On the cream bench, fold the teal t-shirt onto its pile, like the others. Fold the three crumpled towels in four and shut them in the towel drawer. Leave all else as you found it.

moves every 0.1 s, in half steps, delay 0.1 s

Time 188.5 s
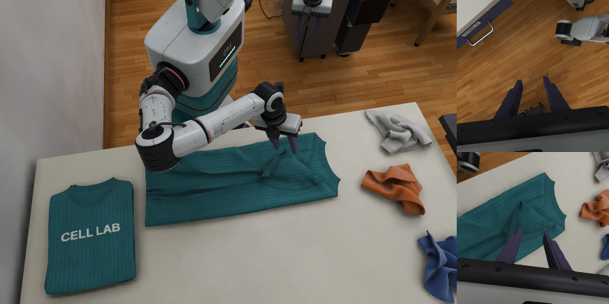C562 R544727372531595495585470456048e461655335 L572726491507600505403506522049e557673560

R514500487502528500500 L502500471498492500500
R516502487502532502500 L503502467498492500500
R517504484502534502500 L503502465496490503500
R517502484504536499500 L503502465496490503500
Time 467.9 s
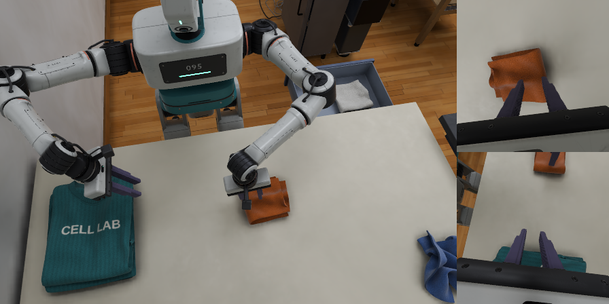C562 R430722337542591507517500401030e352665388 L515754340518598503403518483042e557676389

L487510497
hold
hold
L500504500
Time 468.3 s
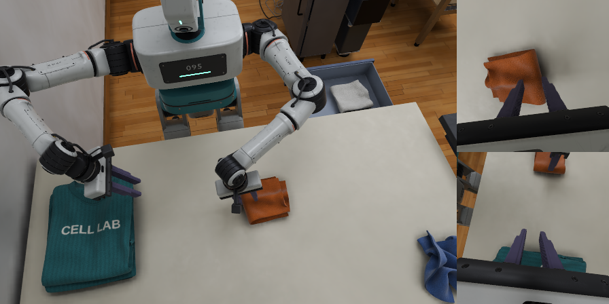C562 R431722337542591507517500401030e352665388 L513756339521598504404521483042e553677387

L500510500
L500518502
L498522500
L498524500
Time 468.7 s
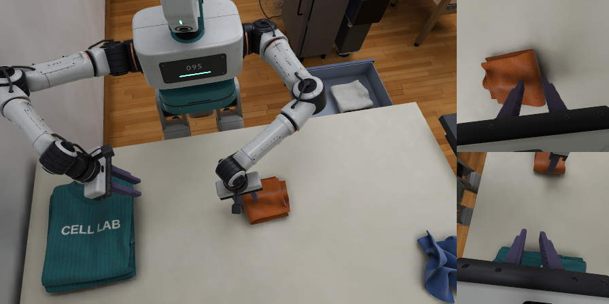C562 R431722337542591507517500401030e352666388 L513760339521598504404521483042e553678387

L500524500
L500520500
L498512500
L498506500
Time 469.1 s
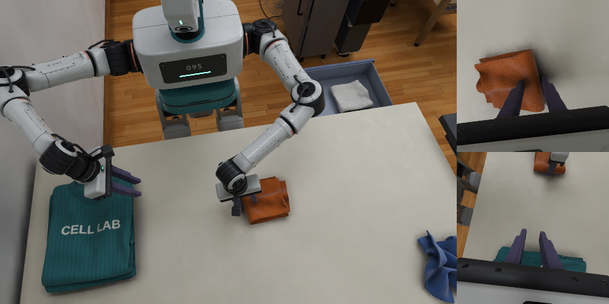C562 R431722337542591507517500401030e352666388 L513763340521598504404521483042e553680386

hold
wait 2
L500502500
hold
L502504500
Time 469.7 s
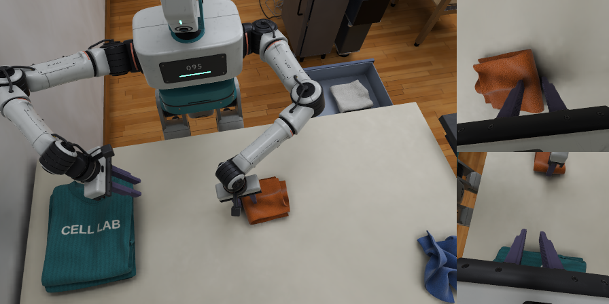C562 R431722337542591507517500401030e352666388 L513764340521598504404521483042e553681386

L502504500
L500504500
L500504500
hold
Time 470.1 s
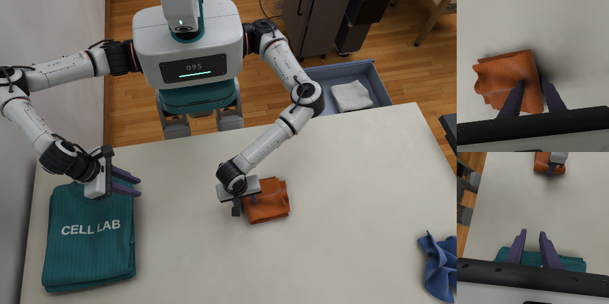C562 R431722337542591507517500401030e352666388 L513764340521598504404521483042e553681386

L502504500
L502504502500500500496
L504504501
L504504501500500500492
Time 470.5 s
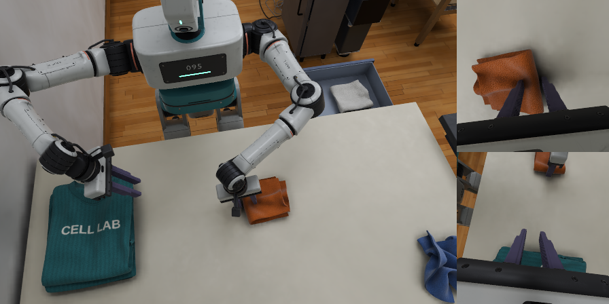C562 R431722337542591507517500401030e352666388 L513765340521598504404521483042e553681386

L504502501
L504502501500500500496
L504504501
L504506501500500500495
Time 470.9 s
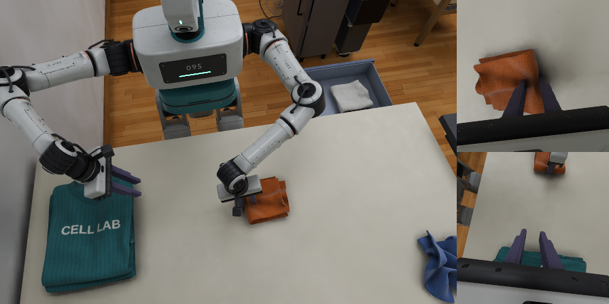C562 R431722337542591507517500401030e352666388 L514765340521598504404522483030e554681387

L504506501
L504506501502500502495
L506506501
L506506501500500500494
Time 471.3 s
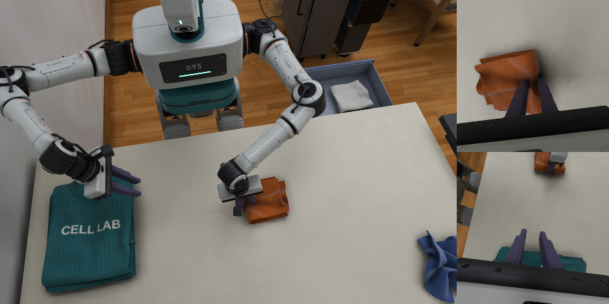C562 R430722337542591507517500401030e352666388 L515765340521598504404521483023e554681387

L506506501
L504508501500500500494
L504506501
L505506503502502500494
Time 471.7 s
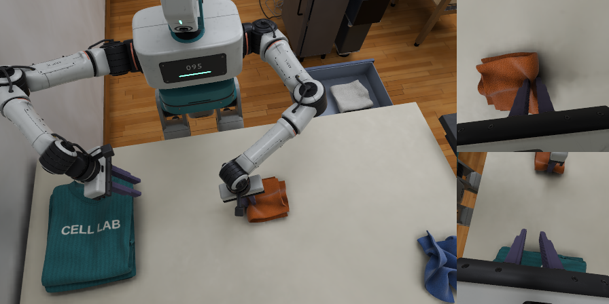C562 R430722337542591507517500401030e352666388 L516765340521598504404521482016e555681387

hold
L504508501500500500494
L506506501
L507506503500500500495
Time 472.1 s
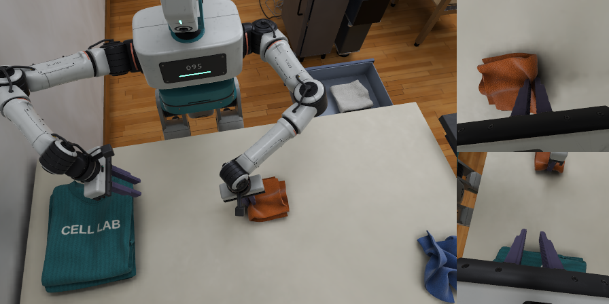C562 R430722337542591507517500401030e352666388 L516765340521598503404522483011e555681387

L507508503502500500495
L505508503502500500495
L504506501
hold
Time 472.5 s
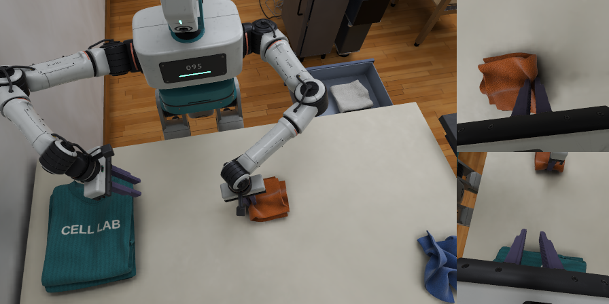C562 R430722337542591507517500401030e352666388 L517765340521598504404522483010e556681387

L502508502
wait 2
L504494501
L506478501
L509460502502502498500
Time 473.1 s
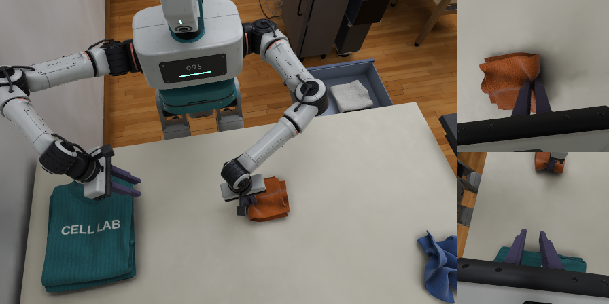C562 R431722337542591507517500401030e352666388 L518761340522598504404522483010e556680388

L511446502
L515438505
L520438506500500502500
L527438511499500506500
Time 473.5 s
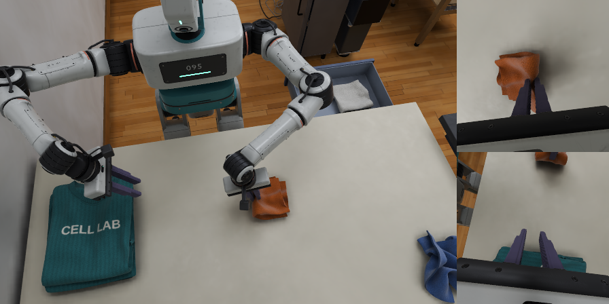C562 R431722337542591507517500401030e352666388 L521749341521598504404522484010e559674391

L533440514500500508500
L540444514500500508500
L542448518500500508500
L543452520500500508500
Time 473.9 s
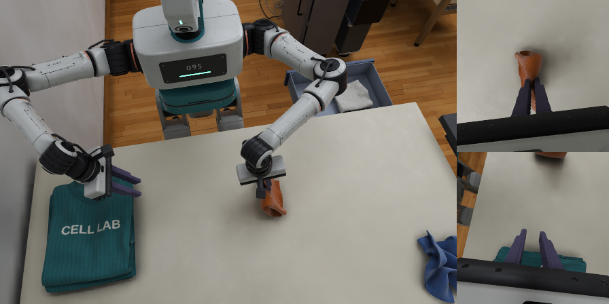C562 R431722337542591507517500401030e352666388 L529737344515599503403515484010e570669398

L543454520500500508500
L542458524498500511500
L541460530498500513500
L540466535498500513500
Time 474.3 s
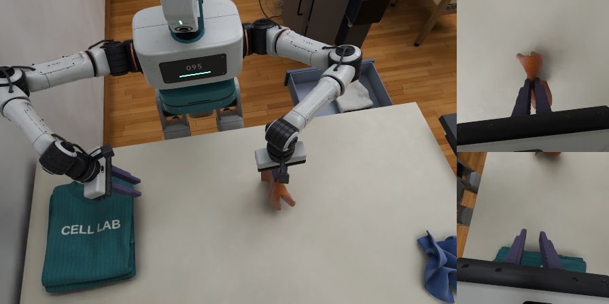C562 R431722337542591507517500401030e352666388 L539727350507600501402507484010e580667408

L538472535498500513500
L531480531500500508500
L521484522501500506500
L510492510
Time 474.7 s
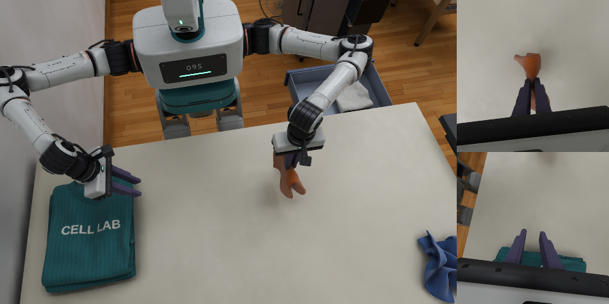C562 R431722337542591507517500401030e352666388 L545722357500600500401500484010e587668417

hold
L500500500
hold
hold
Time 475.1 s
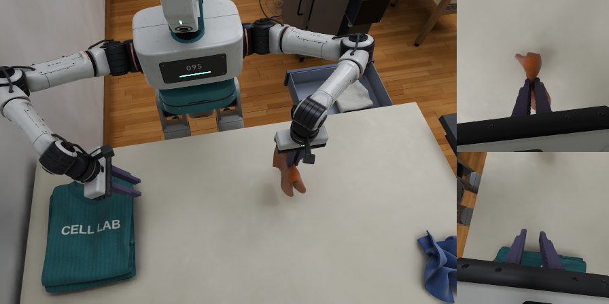C562 R431722337542591507517500401030e352666388 L546722357500600501401500484010e588668417

hold
hold
L500500500498500502500
hold
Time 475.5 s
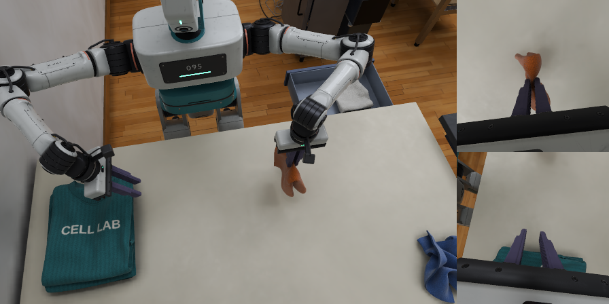C562 R431722337542591507517500401030e352666388 L546722357500600500401500483010e588668418

hold
hold
hold
hold
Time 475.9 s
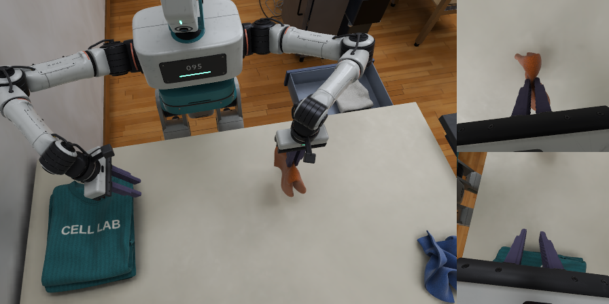C562 R431722337542591507517500401030e352666388 L546722357500600500401500484010e588668418

hold
hold
hold
B500500501
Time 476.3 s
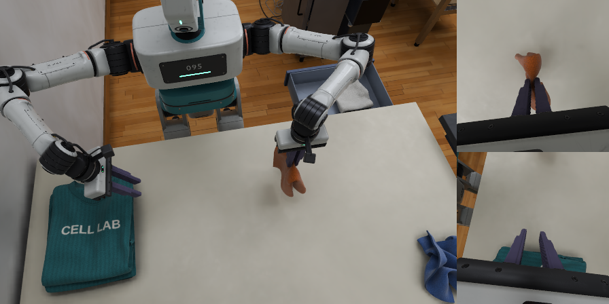C562 R431722337542591507517500401030e352666388 L546722357500600500401500483010e588668418

B500500508
B500500521
B500500535
L502500502 B500500547
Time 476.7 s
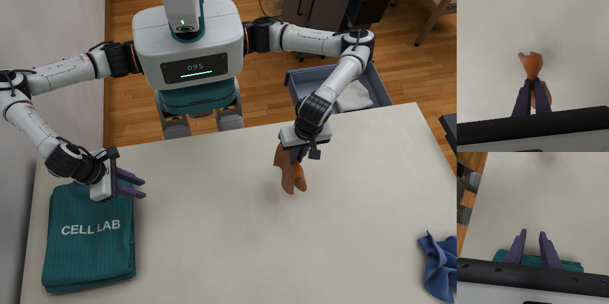C562 R438722335541591509523500403030e357666382 L552722362500600500402500478010e590668425

R502500500 L502500502500498500500 B500500557
R502500500 B500500565
B500500570
R502500502 B500500572
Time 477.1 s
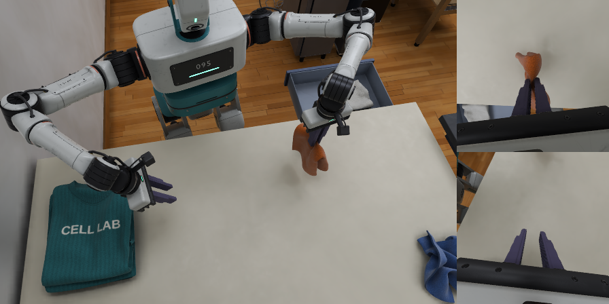C562 R463722332539591517541500409030e374665362 L569722381500600500409500459009e595668450

L500500502 B500500571
R500500500 B500500568
L500500500 B500500562
B500500554
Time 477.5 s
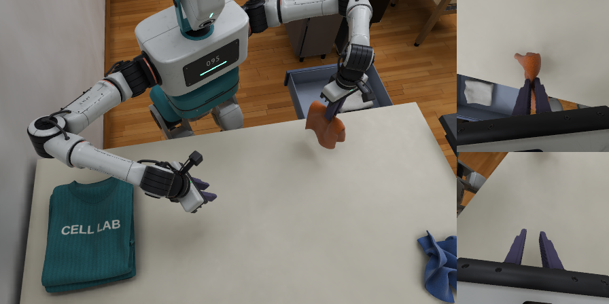C562 R490722335534591525560500420030e397665345 L584722405500600500419499441009e594668478

B500500543
B500500530
R498500498 L498500498 B500500516
R496500499 L497500496
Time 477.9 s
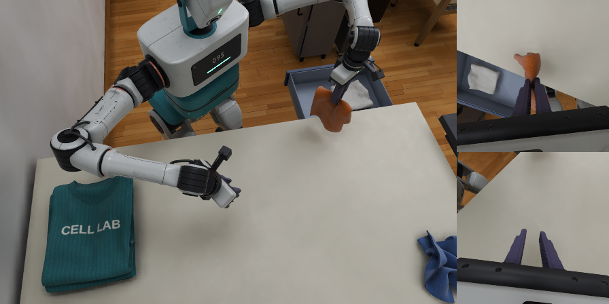C562 R502722338531591528567500426030e408665339 L588722417500600500426499433009e591668491

hold
hold
hold
hold
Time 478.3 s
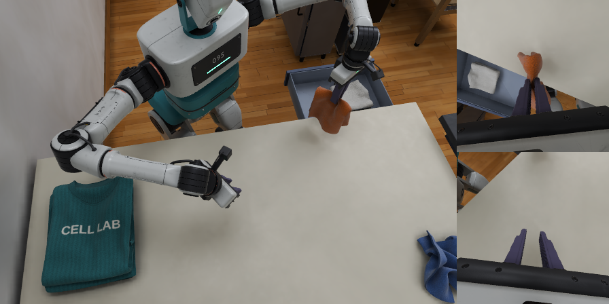C562 R501722338532591528567500426030e408666339 L588722416500600500426500433009e591668490

hold
hold
hold
L502500510498502502500
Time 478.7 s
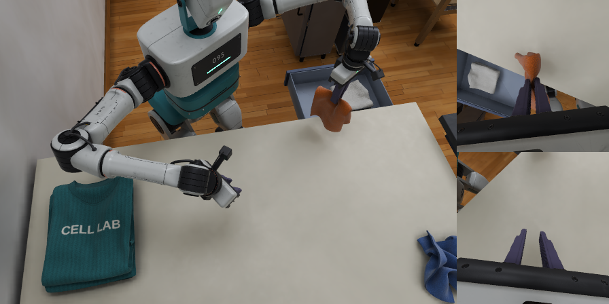C562 R501722338532591528567500426030e408666339 L588722416500600500425500433009e591668490

L504500522495508505500
L507500535494512509500
L507500544492514512500
L506500550493518514500
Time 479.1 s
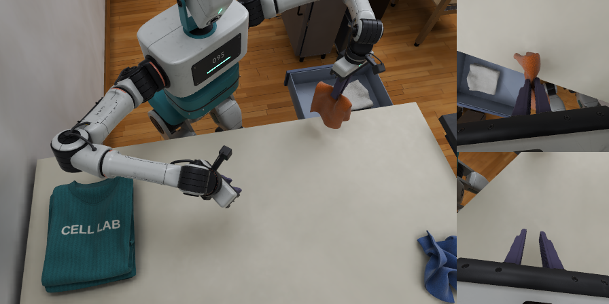C562 R501722338532591528567500426030e408666339 L589722423494600496421492440009e592672500

L506500552491520516500
L507500554491520516500
L503500555491520514500
L501502555491520514500
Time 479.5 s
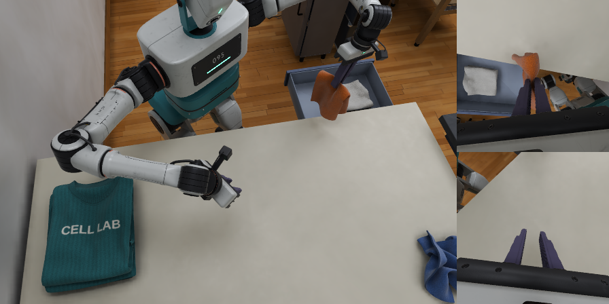C562 R501722338532591528567500426030e408666339 L591722435482598490414479453009e591677513

L501504557493520516500
L500508559495520517500
L499514564495520517500
L496520562495520517500
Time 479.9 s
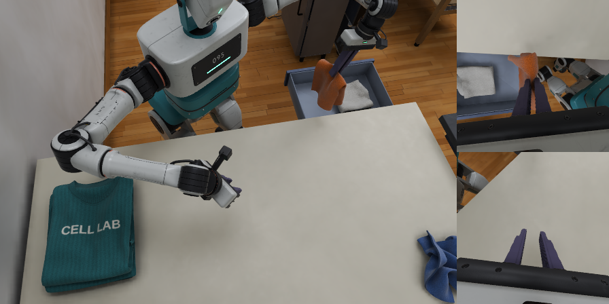C562 R501722338532591528567500426030e408666339 L591724448468594489411466468009e588683523

L495524558495520517500
L496528550495520517500
L494532540495520517500
L495544527497512515500
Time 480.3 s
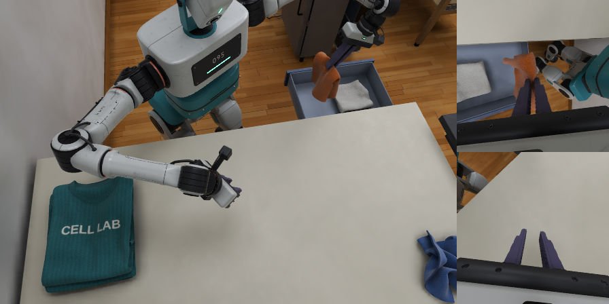C562 R501722338532591528567500426030e408666339 L590731460455589491413454483009e585687530

L495558517497504513500
L495570513497502513500
L496576509498500511500
L497568505498500509500
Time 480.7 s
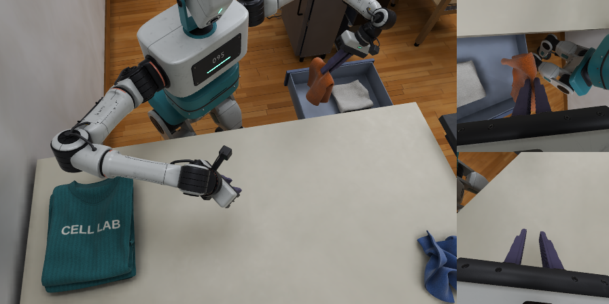C562 R501722338532591528567500426030e408666339 L588745463446584491418445486009e584690532

L498550502497500507500
L500526502
L500508500
hold
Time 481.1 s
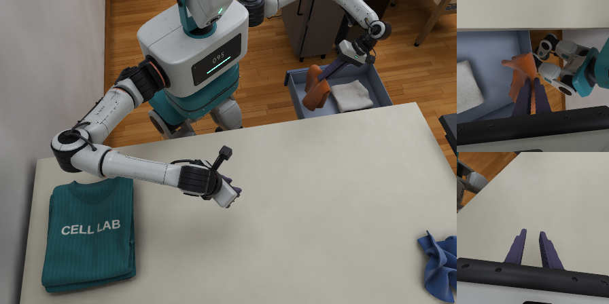C562 R501722338532591528567500426030e408666339 L588753463444582490419443486009e584692532

hold
hold
hold
hold
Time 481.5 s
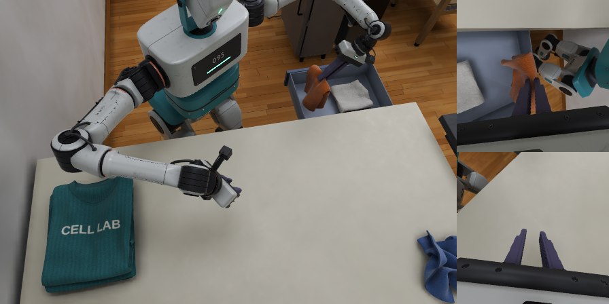C562 R501722338532591528567500426030e408666339 L588753463444582490419443486009e584692532

hold
hold
hold
hold
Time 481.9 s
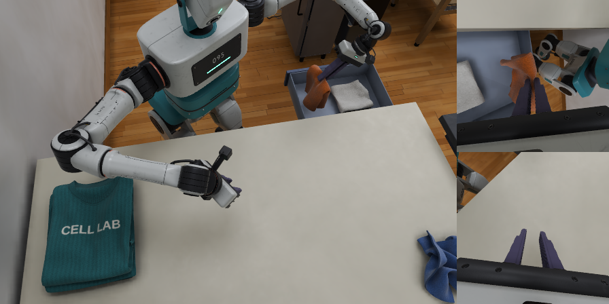C562 R501722338532591528567500426030e408666339 L588752463444582490419443486009e584692532

hold
hold
hold
hold
hold
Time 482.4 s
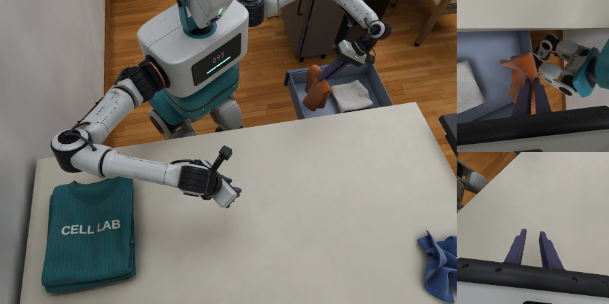C562 R501722338532591528567500426030e408666339 L588752463444582490419443486009e584692532

hold
hold
hold
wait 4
L496508499500500502500
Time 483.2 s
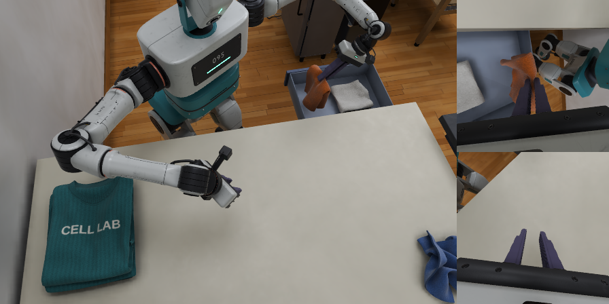C562 R501722338532591528567500426030e408666339 L588752463444582490419443486009e584692532

L494518499499500504500
L492526500499500506500
L494530499499500506500
L496534499499500504500
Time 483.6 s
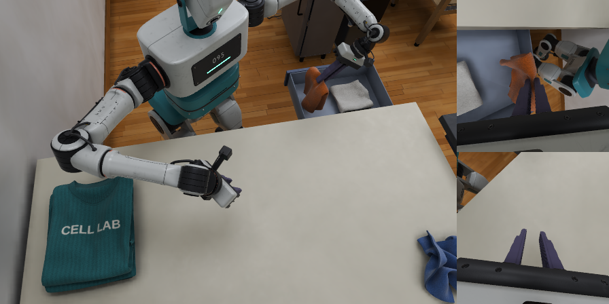C562 R501722338532591528567500426030e408666339 L587757463441580490421440486009e584692531

Re500500500 L498536498499500504500e506498491
L506534501499500506500
L517528503499500506500
L526528505499500504500
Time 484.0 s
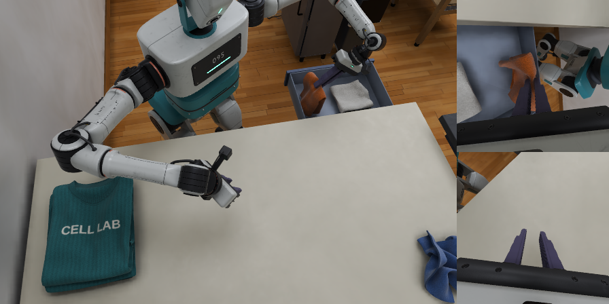C562 R501722338532591528567500426030e408666339 L588764463438578490423437487009e586693528

L532526506498500502500
L534524505498500502500
L532522506
L532518506500500502500
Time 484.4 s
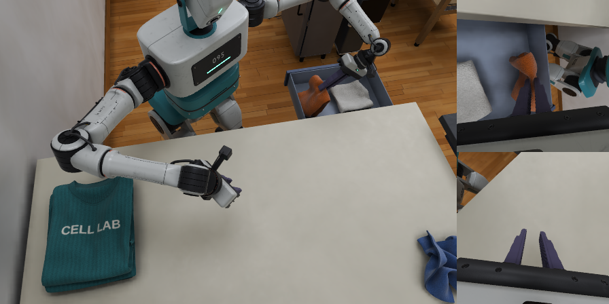C562 R501722338532591528567500426030e408666339 L595770464436576489425435487009e589694522

L530514506
L524512505
L517508503
L511504502
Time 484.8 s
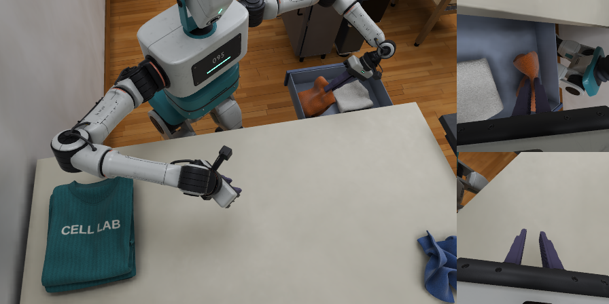C562 R501722338532591528567500426030e408666339 L600773465436576489425435487009e590696518

hold
L500500500
hold
hold
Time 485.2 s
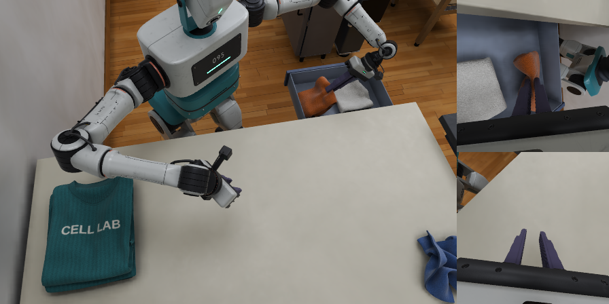C562 R501722338532591528567500426030e408666339 L601773465436576489425435487009e590696518

hold
L500500500498500502500
hold
L502500500
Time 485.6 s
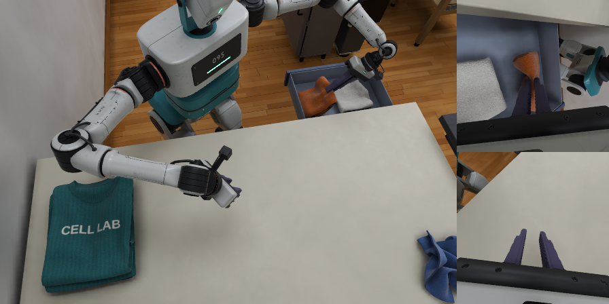C562 R501722338532591528567500426030e408666339 L601773465435575488426434487009e590696517

L506504501
L513508503
L519512504
L523516503
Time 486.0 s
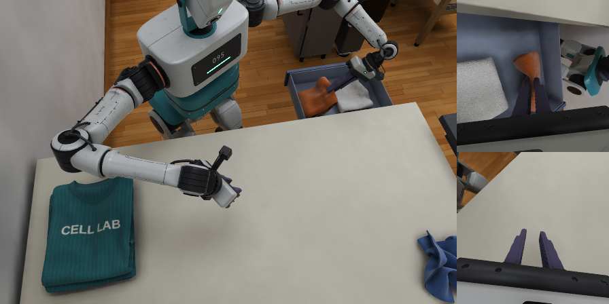C562 R501722338532591528567500426030e408666339 L604775466435575488426434487009e591697515

L523518503
L521520504
L521522504
L521524504502500498500
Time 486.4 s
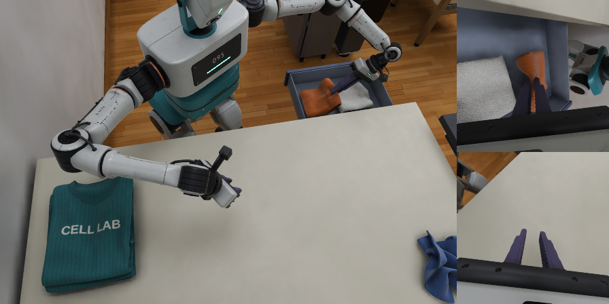C562 R501722338532591528567500426030e408666339 L608779467435575488426434487009e593700509

L521526502
L517528503
L511530502500500498500
L506528501501500496500
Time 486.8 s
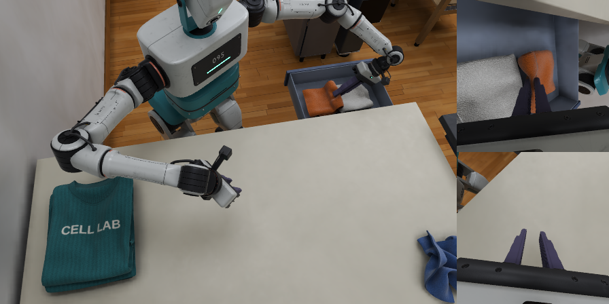C562 R501722338532591528567500426030e408666339 L613785467436576489425435487009e593704503

L504528501
L500524500
L500520498500500498500
L500512500
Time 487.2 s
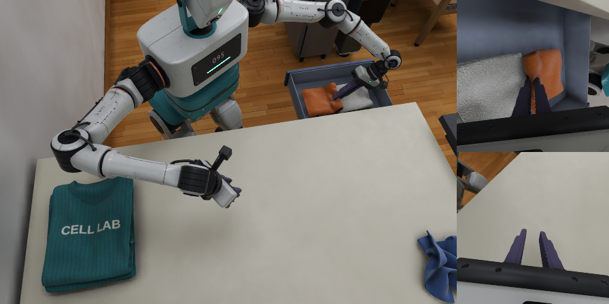C562 R501722338532591528567500426030e408666339 L613790467437577489424436487009e593707501

L500506502
hold
hold
L496490501
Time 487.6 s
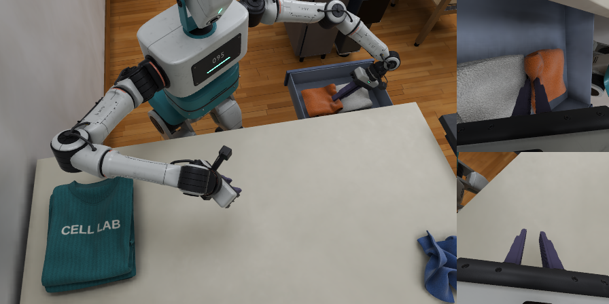C562 R501722338532591528567500426030e408666339 L613791467438577489424437487009e593707502

L492474500
L487458498502500498500
L483446497
L479438496500500498500
